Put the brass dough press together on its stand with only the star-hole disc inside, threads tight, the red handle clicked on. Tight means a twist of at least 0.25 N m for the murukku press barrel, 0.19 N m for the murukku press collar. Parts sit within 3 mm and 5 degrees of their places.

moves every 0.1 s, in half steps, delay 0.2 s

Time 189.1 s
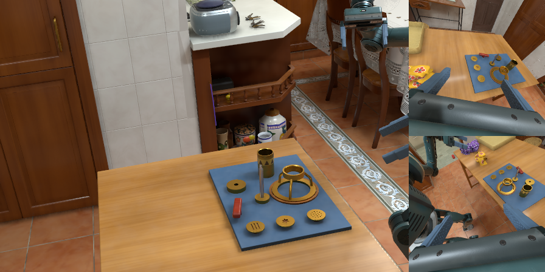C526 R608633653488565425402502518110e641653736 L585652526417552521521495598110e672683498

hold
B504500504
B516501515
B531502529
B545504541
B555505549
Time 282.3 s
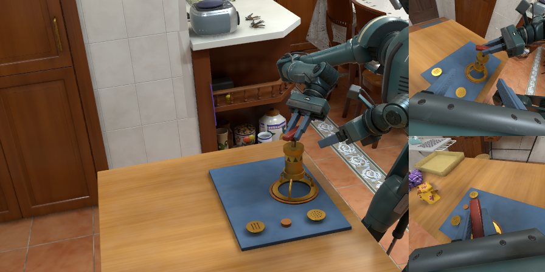C526 R541672588445557439426500567021e556659692 L562658554447556564577500564090e643664480

R500486500
hold
R500498500
hold
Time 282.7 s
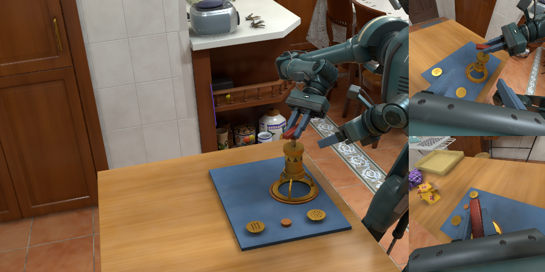C526 R541670588446558440426500567021e555657692 L562658554447556564577500564090e643664480

hold
R500502500
R500506500
R500508500
R500506500
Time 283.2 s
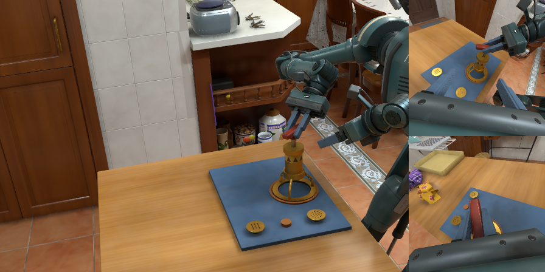C526 R541671588446558440426500567021e556658692 L562658554447556564577500564090e643664480

hold
hold
hold
R501500502500500500525
hold
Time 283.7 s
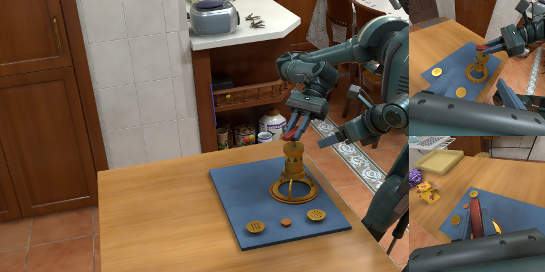C526 R541672588446558440426500567021e556658692 L562658554447556564577500564090e643664480

hold
hold
hold
hold
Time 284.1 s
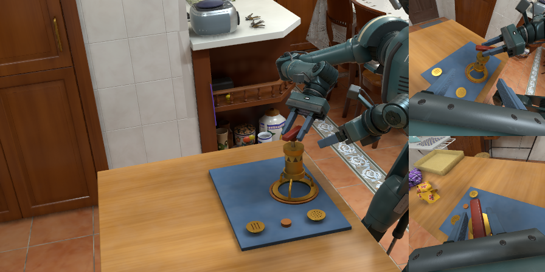C526 R541672588446558440426500567046e556658692 L562658554447556564577500564090e643664480

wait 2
R498472501
R497444508
R491428534
R481432564499502498540
